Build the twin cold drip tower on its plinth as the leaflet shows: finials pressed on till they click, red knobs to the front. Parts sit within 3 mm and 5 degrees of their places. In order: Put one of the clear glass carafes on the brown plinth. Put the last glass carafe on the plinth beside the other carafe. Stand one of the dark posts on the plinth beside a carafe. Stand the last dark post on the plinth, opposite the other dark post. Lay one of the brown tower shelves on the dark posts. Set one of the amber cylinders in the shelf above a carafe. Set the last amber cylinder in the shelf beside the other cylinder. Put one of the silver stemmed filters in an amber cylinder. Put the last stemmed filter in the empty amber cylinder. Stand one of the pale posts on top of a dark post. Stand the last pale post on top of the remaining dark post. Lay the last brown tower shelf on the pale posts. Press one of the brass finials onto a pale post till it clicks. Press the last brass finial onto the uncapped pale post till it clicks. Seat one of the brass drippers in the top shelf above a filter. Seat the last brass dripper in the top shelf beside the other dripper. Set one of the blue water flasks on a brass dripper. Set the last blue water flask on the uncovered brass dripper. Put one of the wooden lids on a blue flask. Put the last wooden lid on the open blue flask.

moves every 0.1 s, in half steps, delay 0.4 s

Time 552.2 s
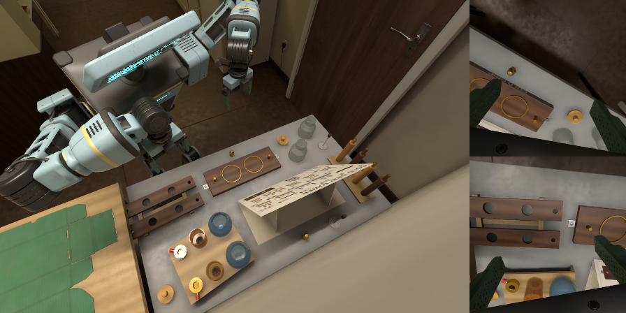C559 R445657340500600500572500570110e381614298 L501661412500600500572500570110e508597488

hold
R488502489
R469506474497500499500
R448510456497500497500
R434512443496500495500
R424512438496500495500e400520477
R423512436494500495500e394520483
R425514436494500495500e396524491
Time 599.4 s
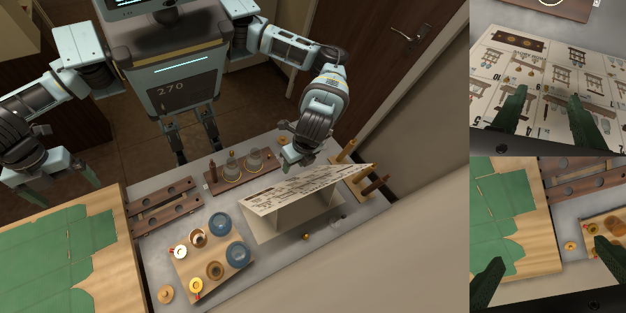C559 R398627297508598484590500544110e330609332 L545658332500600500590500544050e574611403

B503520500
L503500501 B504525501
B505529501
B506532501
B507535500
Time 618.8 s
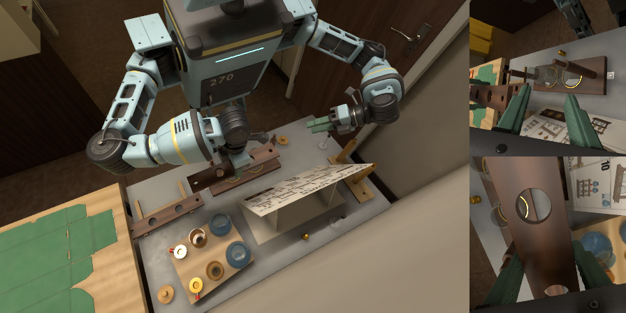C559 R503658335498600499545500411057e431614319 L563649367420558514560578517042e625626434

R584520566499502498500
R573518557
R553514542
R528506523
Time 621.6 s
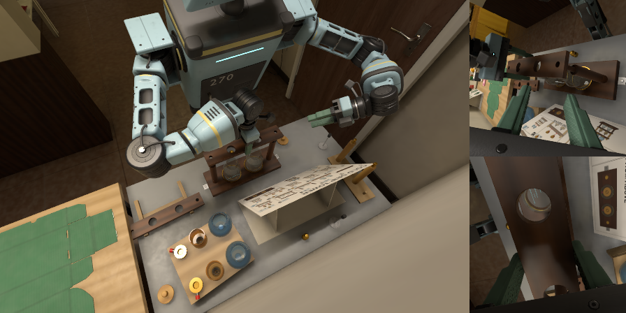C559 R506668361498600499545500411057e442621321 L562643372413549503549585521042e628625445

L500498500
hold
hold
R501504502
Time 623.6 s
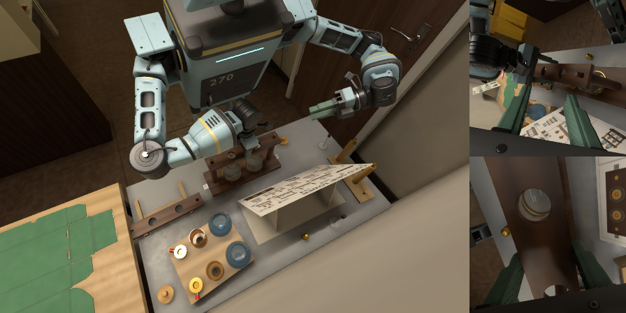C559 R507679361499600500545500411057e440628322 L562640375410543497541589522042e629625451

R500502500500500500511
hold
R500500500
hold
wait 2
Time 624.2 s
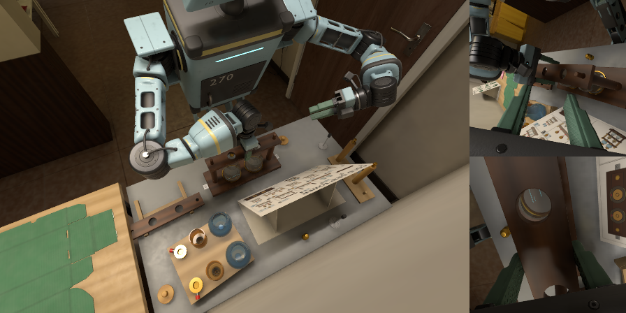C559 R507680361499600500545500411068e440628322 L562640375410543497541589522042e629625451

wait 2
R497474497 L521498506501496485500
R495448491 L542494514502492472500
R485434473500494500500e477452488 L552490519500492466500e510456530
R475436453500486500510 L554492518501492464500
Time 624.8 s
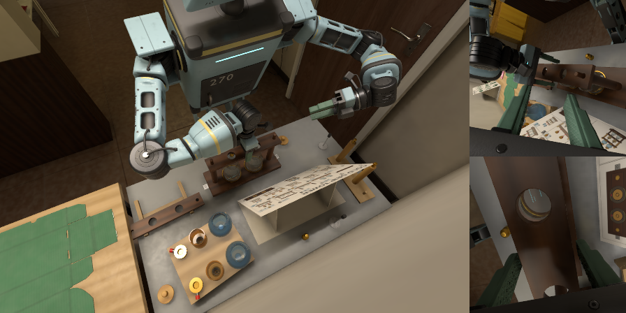C559 R507679361499600500545500411068e440628322 L562640375410543497541589522042e629625451

R464442434500484500500 L552490517501492464500
R459450423500482500500 L554490517501492464500
R454464416500480500500 L556490518501492464500
R454478414500480500500 L555490520501492464500
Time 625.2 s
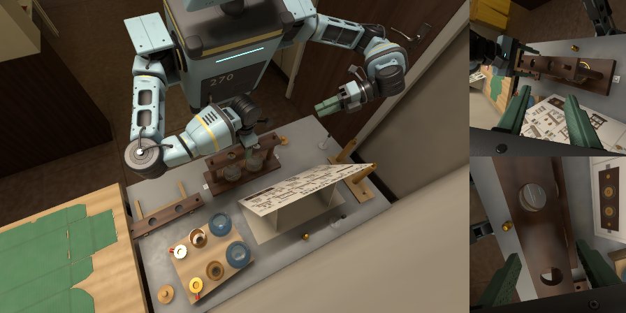C559 R504669357499600499548500412068e435619320 L571639378420560492556579525042e630617457

R453490410500482500500 L557488520499490465500
R450496409500482500500 L556488518499490465500
R450502409501482502500 L556488518501492464500
R450502409500480500500 L556486518501492464500
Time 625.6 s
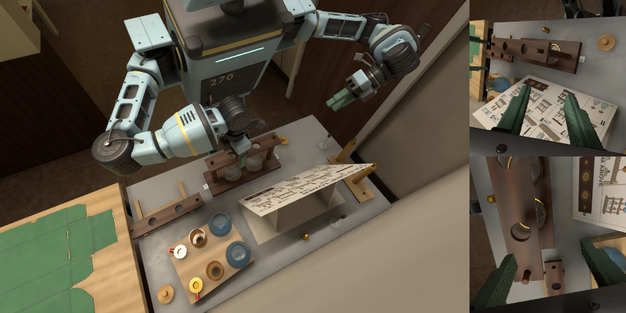C559 R495659341500600500559500420078e419614321 L583637381439579489574561529042e631611462

R450508409500480500500 L559486519501492464500
R451516413498480501500 L557486520501492464500
R454528416498480501500 L557486520502492466500
R455542418500478500500 L559486519502490466500
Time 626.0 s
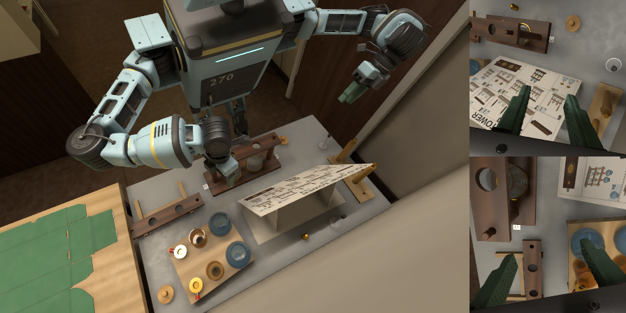C559 R485659321499600500570501428078e407613324 L595634385463592485585540534042e631608465

R459556423500478500500e487510506 L556486518502492466500
R464566432500480500500 L547486516500494468500
R469576441498480501500 L528492510500496481500
R473580450498482501500 L509498503
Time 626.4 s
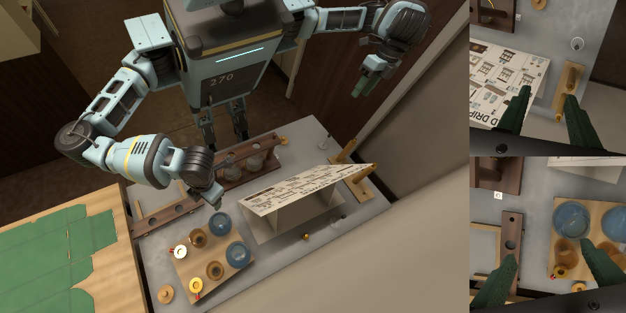C559 R475663302500600500580500440078e401614326 L607631390489598484590516540042e631605468

R480570462500484500500
R485552473500488500500
R493526485
hold
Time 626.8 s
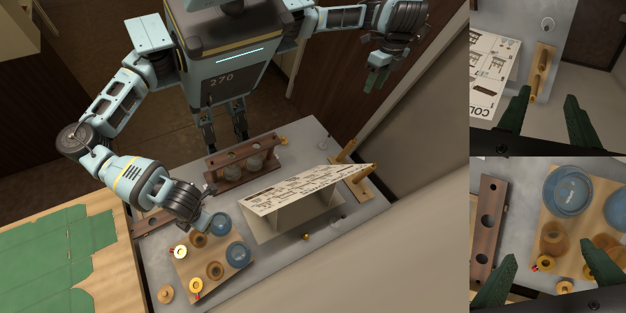C559 R467678288500600500588500453078e401619327 L616628392508598484590500544042e630605469

R502500499497500499500
L500500500
hold
R500502500
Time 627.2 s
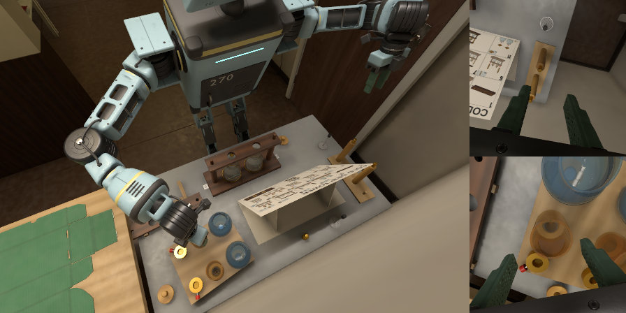C559 R465687283500600501591501459078e402621327 L616629392508598484590500544042e630605469

R507516502
R512532505
R510544505
R505546503
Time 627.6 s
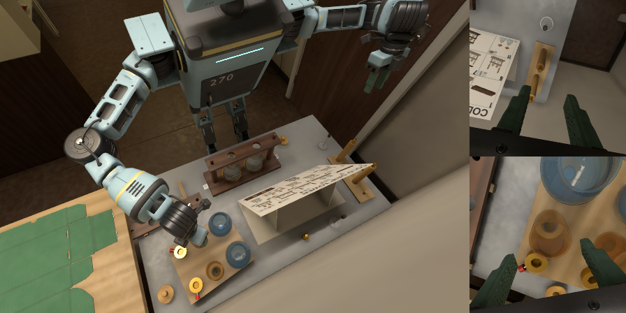C559 R465687283500600500591500459078e402621327 L616629392507599484590500544042e630605469

R500540500
R499530498
R500518500
hold
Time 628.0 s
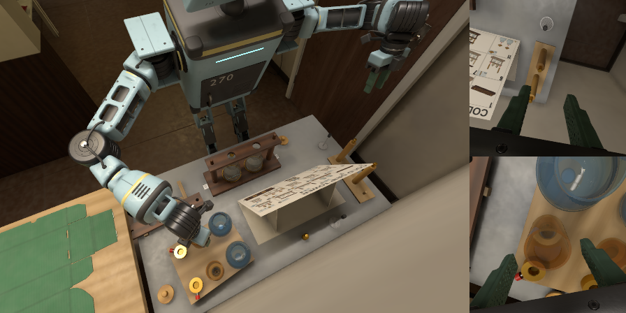C559 R467694284500600500591500459078e404625327 L616629392507599484590500544042e630605469

hold
R500500500501500502460
R500500500501500502460
R500498500500500500460
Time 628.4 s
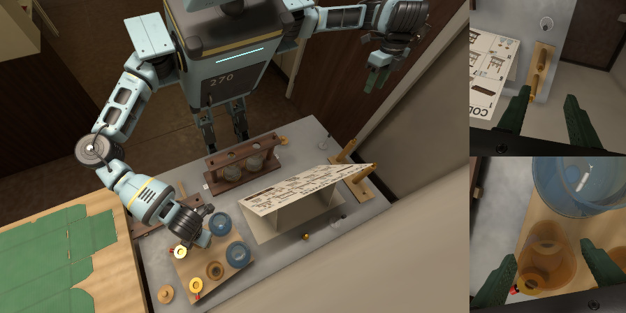C559 R467700283500600500591500459078e405627327 L616628392507599484590500544042e630605469

R500498500500500500460
R500500500500500500490
R500500500500500500490
R500500500500500500490
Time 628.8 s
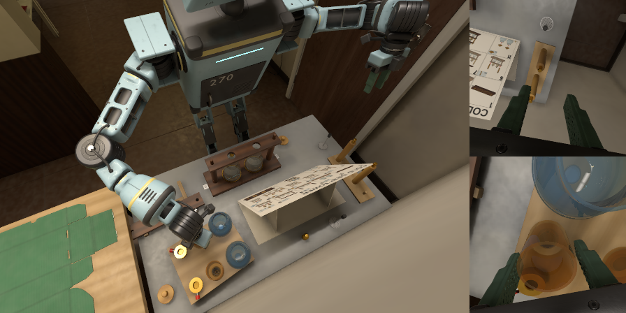C559 R467700283499600500591501459055e405627327 L616629392507599484590500544042e630605469

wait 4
R500476500
R500452500
R500438500
R501436502502498499500
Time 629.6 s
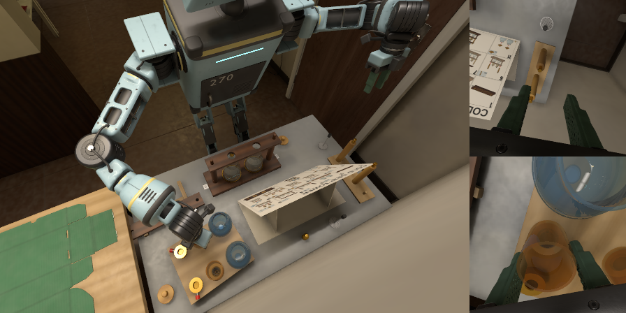C559 R467700283499600500591501459055e405627327 L616628392507599484590500544042e630605469

R500422500500492500500
R500408500500486500500e491458497
R500398500500482500500e494454495
R503394503502482499500
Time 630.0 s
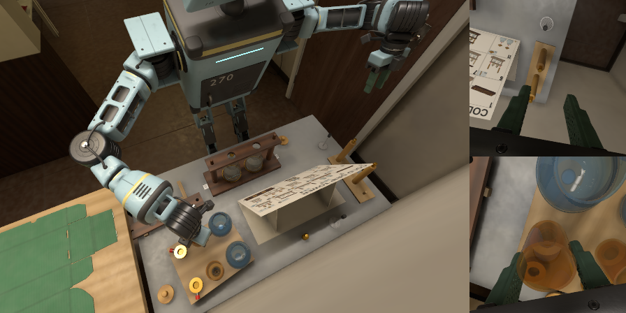C559 R467688283500600500591500459055e403622327 L616628392507598484590500544042e630605469

R511394513502480499500
R517400528500476500500
R533420550500474500500
R546442571500476500500
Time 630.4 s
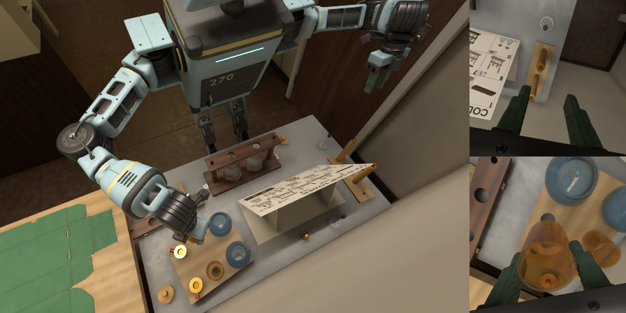C559 R467667284500600500596500471055e401613326 L616628392507598484590500544042e630605469

R554468584500478500500
R558486589502480499500
R559498593502480499500e532496488
R559500593502480499500e536494487 Le499494503
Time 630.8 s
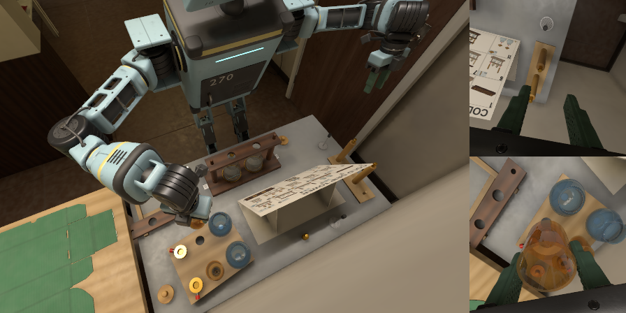C559 R473650294500600500599500488055e403608325 L616629392507599484590500544042e630605469

R559500593500482500500
R559500593500482500500
R558500591502482499500
R561500592502480499500
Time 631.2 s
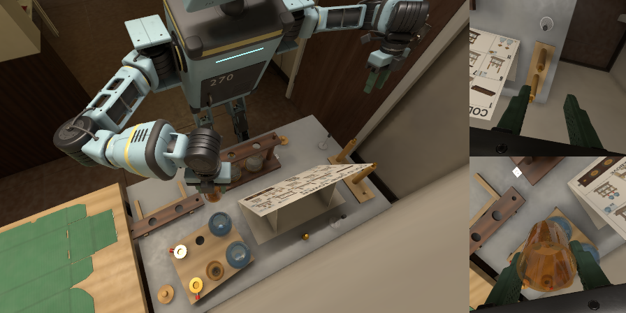C559 R485648313500600500600500503055e409607323 L616629392507599485590500544042e630604469

R561500592502480499500
R559500593502480499500
R559500593500482500500
R558500591500482500500e594492504
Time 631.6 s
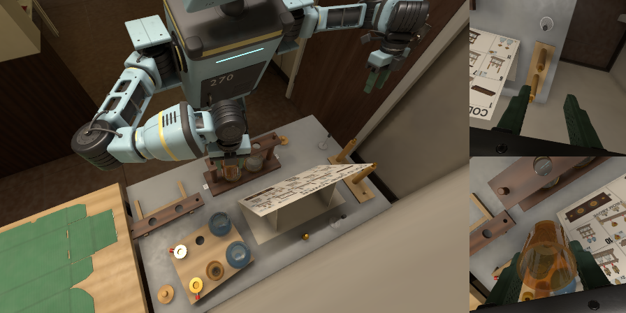C559 R498648333500600500599500517055e423607320 L616628392507599484590500544042e630604469

R558502591502480499500e593490510
R555506587501480497500
R539524563499484498500
R522538535500486500500
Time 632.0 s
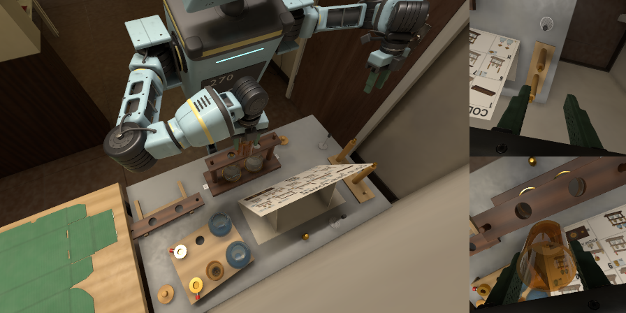C559 R510648353499600500595501531055e442607319 L616628392507599484590500544042e630604469

R508528512
hold
hold
R500500500
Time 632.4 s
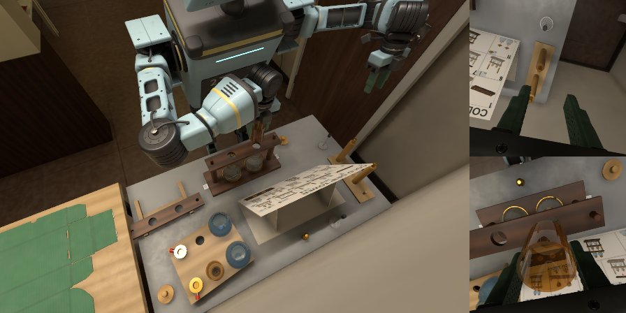C559 R519653367500600500590500543055e456608322 L616629392507599484590500544042e630604470

R500502500
R503512497
R506522494498500501500
R505532496
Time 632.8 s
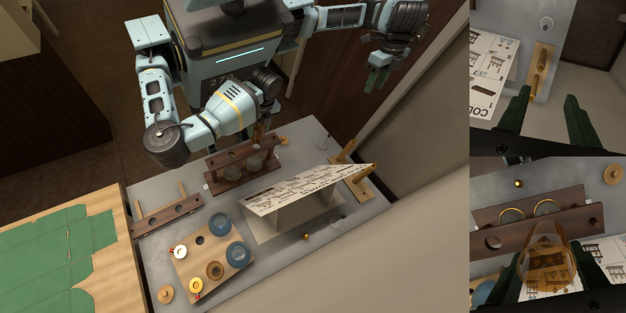C559 R519654368500600500590500544055e457609322 L616628392507598484590500544042e630604470

R502538499
R500536500
R500532500
R500524500
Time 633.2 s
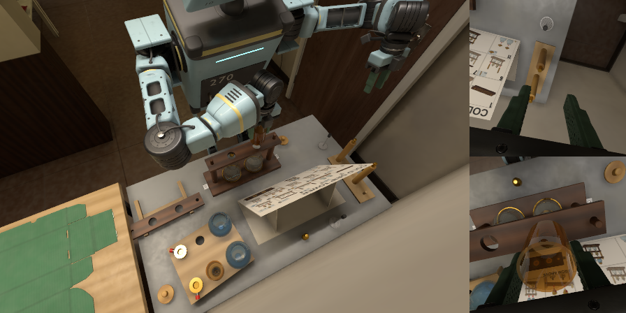C559 R520659367500600500590501544055e457611322 L616629392507599484590500544042e630604470

R500518500
R500510500
hold
hold
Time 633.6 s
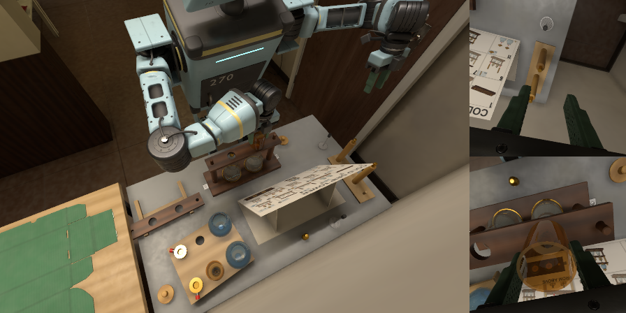C559 R520666367500600500590501544055e457615323 L616629392507599484590500544042e630604470

R500502500500500500515
R500500500
hold
hold
hold
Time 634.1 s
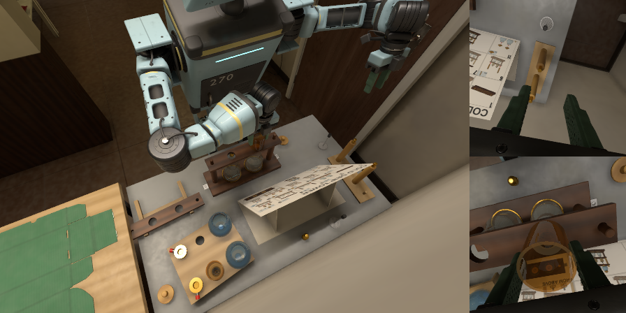C559 R520666367500600499590501544055e457616323 L616629392507599484590500544042e630604470

hold
R500472500
R497444497
R486430483498504501500
R471434467496512499500
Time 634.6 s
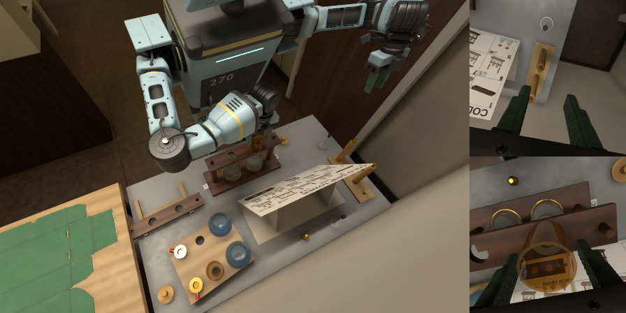C559 R520666367500600499590501544070e457616323 L616628392507599484590500544042e630604470

R451446444494520500500
R435460428494524500508
R428466420493528498500e398460490
R429466422491528499500e396448497
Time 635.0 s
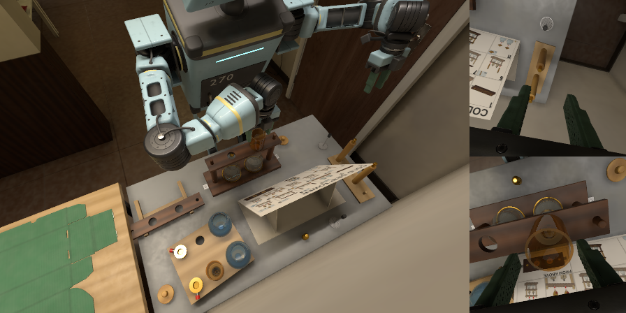C559 R518655365500600498591501542070e453608321 L616629392507598484590500544042e630604470

R429466422492528501500e403460506
R430468419492528501500e407478511
R432472417491528499500
R433476414491528499500
